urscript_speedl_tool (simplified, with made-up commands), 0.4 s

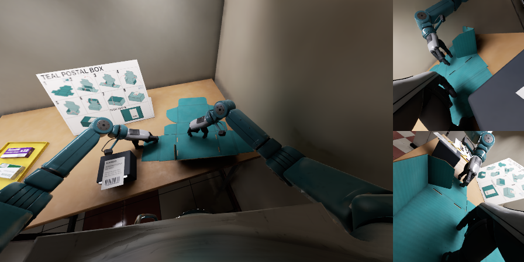R 5 558 379, 0 100 2, -99 -1 14, 34, tips 15 13 124, 15 80 126, 6 43 74. L -238 576 332, 12 99 4, -94 13 -31, 29, tips 16 -15 107, 16 -76 107, 6 -44 74. Base. Head -6 54. Camera 1416, 0 81 59, 100 0 0

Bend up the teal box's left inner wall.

right: speedl(in_tool([0.000, 0.000, 0.000, 0.00, 0.00, 0.00]), a=5)
right: rq_move(205)
right: set_thumb([0.000, 0.000, 0.000])
right: set_index([0.000, 0.000, 0.000])
right: set_middle([0.000, 0.000, 0.000])
left: speedl(in_tool([0.001, -0.004, -0.026, 0.00, 0.00, 0.00]), a=5)
left: rq_move(216)
left: set_thumb([0.000, -0.007, -0.003])
left: set_index([0.000, 0.000, 0.000])
left: set_middle([0.000, 0.000, 0.000])
set_base([0.000, 0.000, 0.000])
set_head([0.00, 0.00])
